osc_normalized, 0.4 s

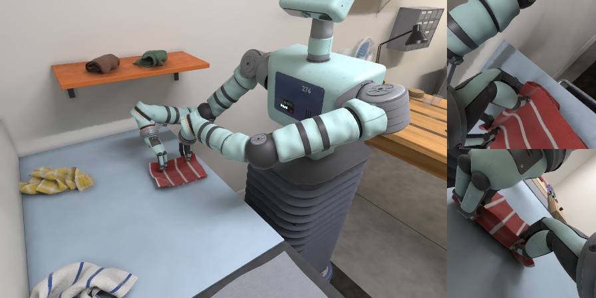R 450 -271 828, 0 8 -100, 4 100 8, 0, tips 14 36 102, 17 49 105, 4 47 104. L 348 -267 830, 0 9 -100, 4 100 9, 1, tips 13 -34 103, 18 -48 105, 4 -47 104. Base. Camera 731 502 1414, -49 -69 -53, -82 57 3

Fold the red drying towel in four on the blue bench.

[-0.001, -0.070, -0.020, 0.020, 0.001, 0.000, 1.00, 0.000, 0.000, 0.000, 0.000, 0.000, 0.000, 0.000, 0.000, 0.000, 0.000, -0.075, -0.018, 0.000, 0.000, 0.000, 1.00, 0.000, 0.000, 0.000, 0.000, 0.000, 0.000, 0.000, 0.000, 0.000, 0.000, 0.000, 0.000]
